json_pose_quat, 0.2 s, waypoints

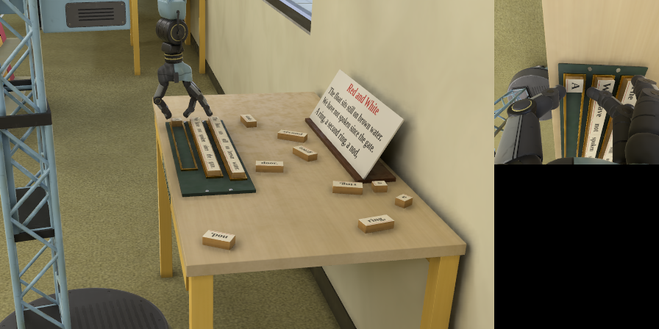R 411 368 59, 5 0 -100, 99 -17 5, 37, tips 0 -32 176, 30 104 172, 0 29 178, -30 105 171. Base. Camera -131 -1734 754, 33 87 -38, 94 -35 2
{"arm": {"position": [0.411, 0.368, 0.059], "rotation": [0.014, 0.763, 0.646, 0.020], "gripper": 0.037, "thumb": [0.000, -0.032, 0.176], "index": [0.030, 0.104, 0.172], "middle": [0.000, 0.029, 0.178], "ring": [-0.030, 0.105, 0.171]}, "base": [0.000, 0.000, 0.000]}

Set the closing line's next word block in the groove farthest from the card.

{"arm": {"position": [0.428, 0.333, 0.071], "rotation": [0.012, 0.767, 0.641, 0.020], "gripper": 0.039, "index": [0.030, 0.119, 0.162], "ring": [-0.030, 0.120, 0.161]}}
